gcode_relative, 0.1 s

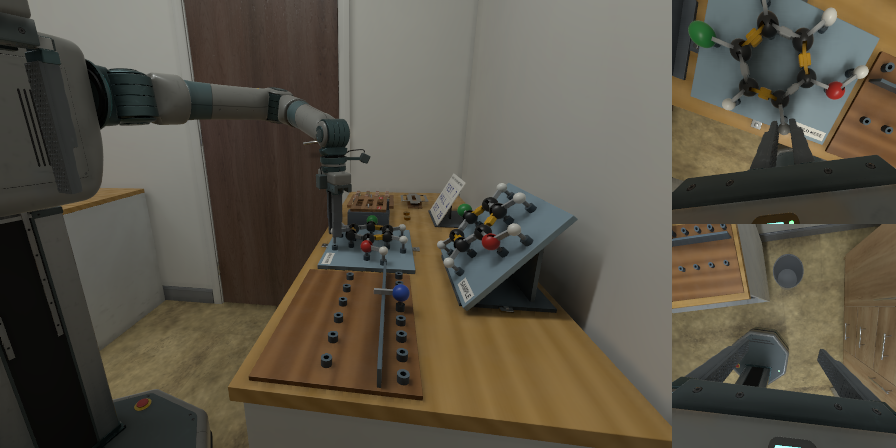R 453 -172 288, 0 0 -100, 0 -100 0, 128. L 474 483 59, 0 1 -100, 71 -71 -1, 20. Base. Camera 834 -285 337, -40 87 -29, 91 42 -2

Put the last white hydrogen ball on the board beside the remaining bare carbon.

T2 G91 G1 X-0.1 Y-0.2 Z-2.1 A0.0 B0.0 C0.0 S17.4
